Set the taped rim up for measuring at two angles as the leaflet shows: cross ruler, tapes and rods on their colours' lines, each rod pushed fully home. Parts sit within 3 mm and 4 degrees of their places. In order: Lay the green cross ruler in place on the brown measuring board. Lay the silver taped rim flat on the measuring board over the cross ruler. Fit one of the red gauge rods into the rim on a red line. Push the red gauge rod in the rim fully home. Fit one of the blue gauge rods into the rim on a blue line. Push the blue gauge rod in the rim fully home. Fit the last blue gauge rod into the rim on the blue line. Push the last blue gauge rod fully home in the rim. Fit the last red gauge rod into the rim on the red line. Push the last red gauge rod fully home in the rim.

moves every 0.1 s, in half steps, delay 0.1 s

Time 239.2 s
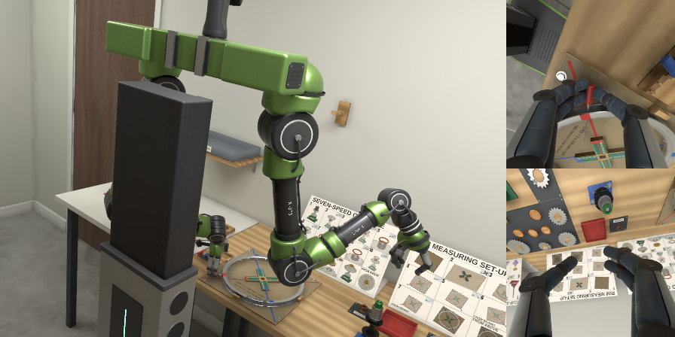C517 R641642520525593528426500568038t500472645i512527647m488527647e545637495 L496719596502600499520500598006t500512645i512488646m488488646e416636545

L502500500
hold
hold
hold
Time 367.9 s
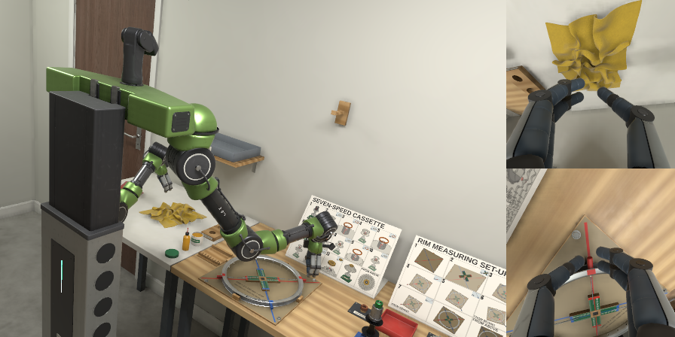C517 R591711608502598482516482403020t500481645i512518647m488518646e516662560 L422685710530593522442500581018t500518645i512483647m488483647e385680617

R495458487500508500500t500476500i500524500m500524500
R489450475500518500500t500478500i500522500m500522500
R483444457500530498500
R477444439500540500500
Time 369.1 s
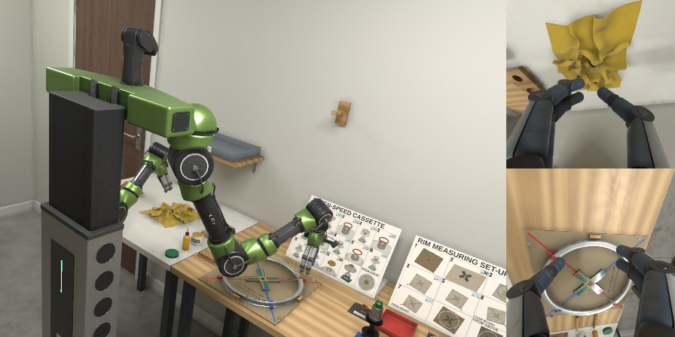C517 R580687578492599485451483414074t500453645i512545647m488545647e505672546 L422685710530593522442500581018t500518645i512483647m488483647e385680617

R488484473
R495492487500508500500
hold
hold
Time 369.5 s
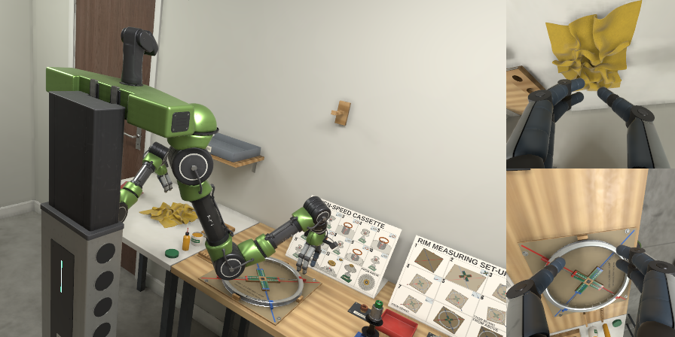C517 R578685574490599486442483420074t500453645i512545647m488545647e504673545 L422685710530593522442500581018t500518645i512483647m488483647e385680617

hold
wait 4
R493504513500498498500t500509500i500492500m500492500
R487510530502496498500t500512500i500488500m500488500
R478518552503494497500t500512500i500488500m500488500
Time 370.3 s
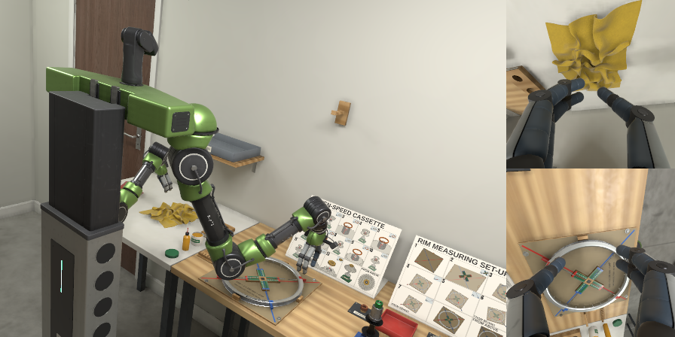C517 R578686576491599486443483420062t500460645i512539647m488540647e503673546 L422685710530593522442500581018t500518645i512483647m488483647e385680617

R472524572505494497500t500512500i500488500m500488500
R466530589507492495500t500503500i500498500m500498500
R462534598507490495500t500506499i500495499m500495499
R460536604507488495500t500501500i500499500m500499500
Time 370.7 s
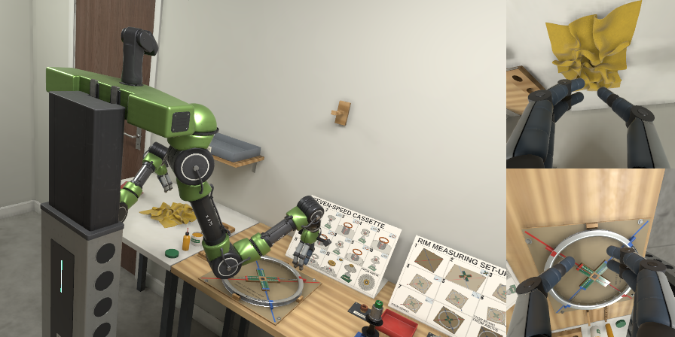C517 R574690588493599489445487417045t500468645i512531647m488531647e499674549 L422685710530593522442500581018t500518645i512483647m488483647e385680617

R460534606509488496500t500504499i500496499m500496499
R462534606509488496500t500502500i500497500m500498500
R460536604509490496500i500498500
R460536606509490496500t500505500i500496500m500496500
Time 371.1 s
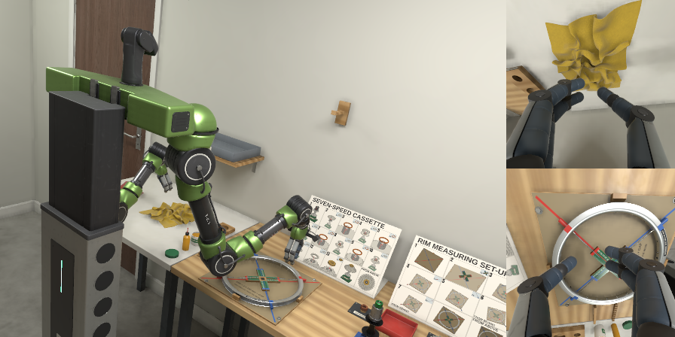C517 R567697609496600493452492413039t500472645i512527646m488528646e495675553 L422685710530593522442500581018t500518645i512483647m488483647e385680617

R460536604509490496500t500501500i500499500m500499500
R464532598509490496500t500504500i500497500m500497500
R468530589509490496500t500498500i500501500m500501500
R474524572507492495500
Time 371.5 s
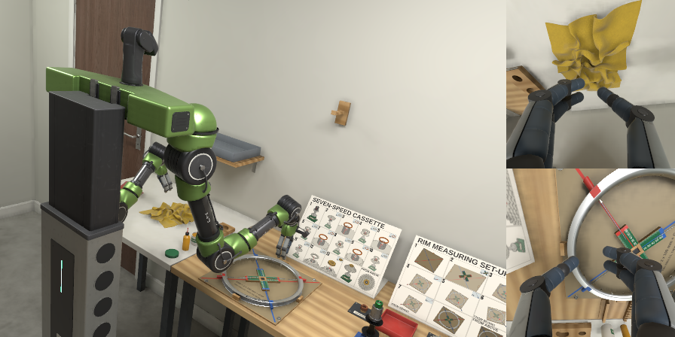C517 R562702624498600496456496410034t500475645i512525646m488526646e493674557 L422685710530593522442500581018t500518645i512483647m488483647e385680617

R480518553507494497500
R487508530
hold
hold
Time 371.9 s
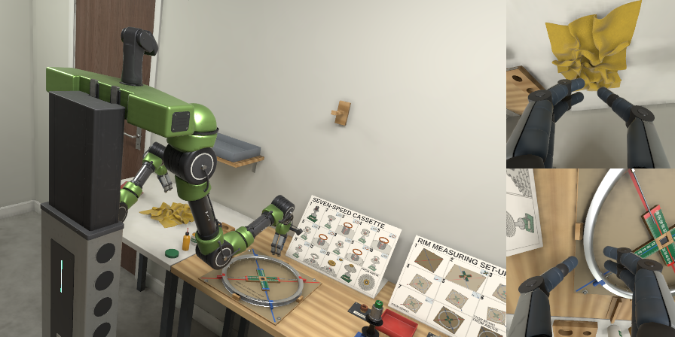C517 R559706634500600499459499409037t500472645i512527646m488527646e492674559 L422685710530593522442500581018t500518645i512483647m488483647e385680617

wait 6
R498500500
hold
R498508500
R500516498
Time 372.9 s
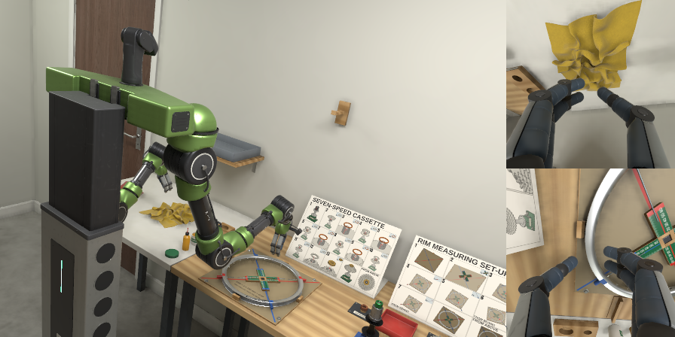C517 R558706634500600500459500409037t500472645i512527646m488527646e492674559 L422685710530593522442500581018t500518645i512483647m488483647e385680617

R500528498
R500538498
R500544498
R500544498
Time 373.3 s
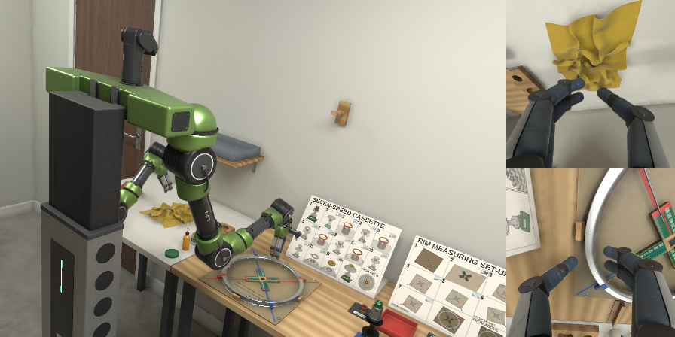C517 R559711634500600500459500409037t500472645i512527646m488527646e491675559 L422685710530593522442500581018t500518645i512483647m488483647e385680617

R500538498
R498532500
R498524500
R498516500
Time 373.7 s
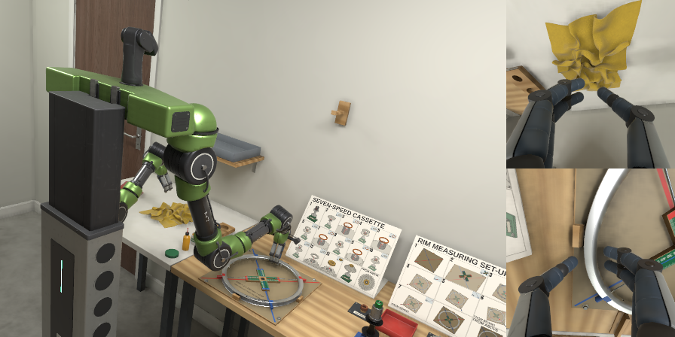C517 R559718634500600500459500409037t500472645i512527646m488527646e491675558 L422685710530593522442500581018t500518645i512483647m488483647e385680617

R498508498
hold
Rt500503501i500497501m500497501
Ri500496501m500496501
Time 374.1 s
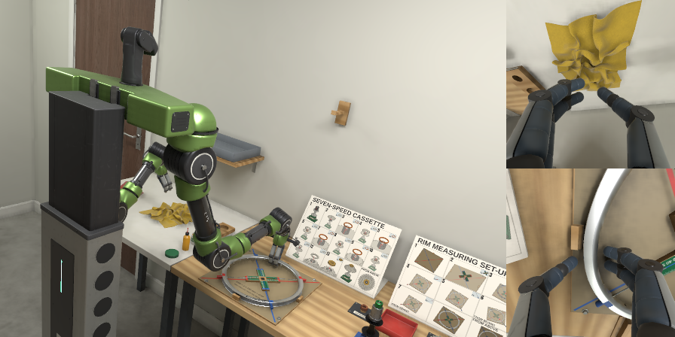C517 R559719634500600500459500409037t500472645i512527646m488527646e491675558 L422685710530593522442500581018t500518645i512483647m488483647e385680617

Rt500504500
Rt500505500i500494500m500495500
Rt500505500i500494500m500494500
R500504500t500505500i500494500m500494500
